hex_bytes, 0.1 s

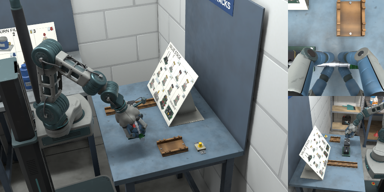R -76 979 1223, 40 91 14, -43 32 -84, 19, tips 0 -18 157, 18 0 157, 0 20 157, -20 0 157. Base. Camera 1080, -3 54 84, 100 5 0

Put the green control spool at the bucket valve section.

7D17D4804800800800F8B800800800800800800800800800800800800800800800
